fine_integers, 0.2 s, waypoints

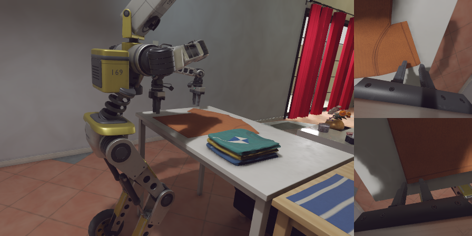R 249 146 805, 0 0 -100, -4 -100 0, 32. L 614 229 804, 0 0 -100, 4 100 0, 32. Base. Camera -388 -944 1130, 56 78 -28, 82 -57 6
24894,14643,80454,-31409,593,48,3200,61427,22898,80423,-582,-31364,-60,3200,0,0,0

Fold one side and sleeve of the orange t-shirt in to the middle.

24933,14551,79554,-31417,587,45,3200,61336,22859,79423,-580,-31362,-61,3200,6,4,4
